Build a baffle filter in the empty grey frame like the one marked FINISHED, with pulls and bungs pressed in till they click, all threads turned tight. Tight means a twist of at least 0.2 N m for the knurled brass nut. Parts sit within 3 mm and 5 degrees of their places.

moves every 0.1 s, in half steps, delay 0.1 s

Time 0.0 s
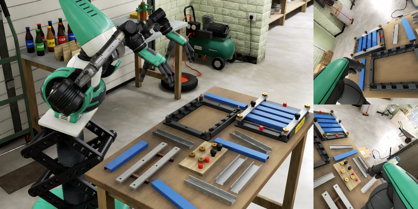C527 R494653590500600499598500479096t515488623i521606624m504606625r487607622l472604602e420646541 L520668690501600500402501521096t515512623i521394624m504394625r487393622l472396602e475659768

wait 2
Li501500500r500511501l500502501
Li502500500m501500500r500542494l502524507
Li502500500m502500500r502563467l506554496
Lr503549448l507560468
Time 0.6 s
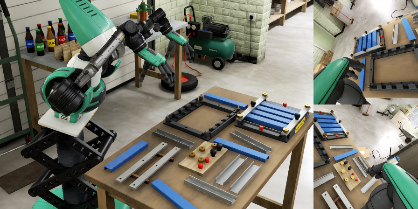C527 R494653590500600499598500479096t515488623i521606624m504606625r487607622l472604602e420646541 L520668690501600500402501521096t515512623i523395624m505394625r488440612l475425609e475659768

Lr502521458l504536455
Ll501510466
Ll500500487
Lr500500498
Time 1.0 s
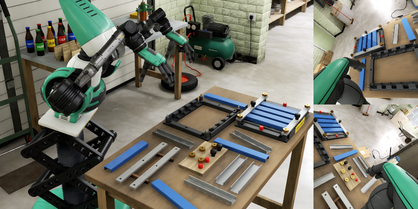C527 R494653590500600499598500479096t515488623i521606624m504606625r487607622l472604602e420646541 L520668690501600500402501521096t515512623i523394624m506394625r490461570l478462564e475659768

Lr500499496l500499497
Ri501500500r500489501l500498501
Ri502500500m501500500r500458494l502476507 Lr500500498l501500498
Rm502500500r502437467l506446496 Lr500500499l501500499
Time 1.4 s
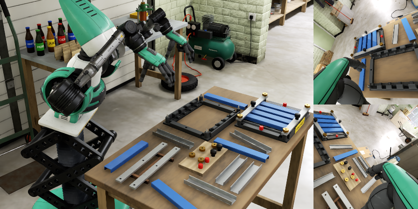C527 R494653590500600499598500479096t515488623i522605624m504606625r487598623l472602604e420646541 L520668690501600500402501521096t515512623i523394624m506394625r490460567l478461560e475659768

Rm502500500r503451448l507440468
Ri501500500r502479458l505464455
Rl501490466
Rl500501485
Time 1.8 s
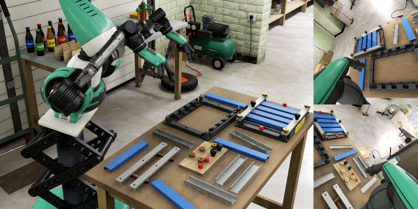C527 R494653590500600499598500479096t515488623i524605624m506606625r490539571l479538566e420646541 L520668690501600500402501521096t515512623i523394624m506394625r490460566l479461560e475659768

Rr500500498
Rr500500498l500501497 B502501498
Rr500500498 B508503492
Rr500500498 B515505484
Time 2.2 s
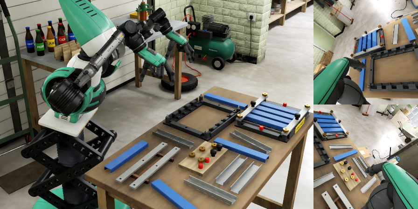C527 R494653590500600499598500478096t515488623i524605624m506606625r490539569l478539560e420646541 L521668689501600500402501522096t515512623i523394624m506394625r490460566l479461560e476659768

B522507476
Rr500501499l501500500 B528509470
Rr500501499 B533511466
B535512464
